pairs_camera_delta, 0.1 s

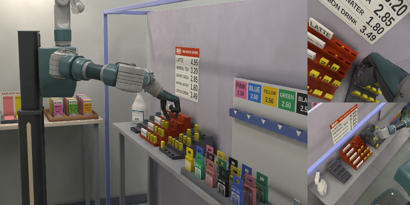R 83 65 2015, 14 97 20, 95 -19 26, 9, tips 15 30 124, 15 64 126, 6 44 74, -10 40 66, -22 39 60. Base. Camera 519, 0 -99 -16

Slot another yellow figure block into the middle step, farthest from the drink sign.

position x=+20 y=+15 z=-54 rotation rx=+0.5 ry=-1.3 rz=-2.2 grip=-1 thumb thumb_x=+0 thumb_y=+0 thumb_z=+0 index index_x=+0 index_y=+0 index_z=+0 middle middle_x=+0 middle_y=+0 middle_z=+0 ring ring_x=+0 ring_y=+0 ring_z=+0 little little_x=+0 little_y=+0 little_z=+0 | base forward=+0 left=+0 turn_left=+0.0
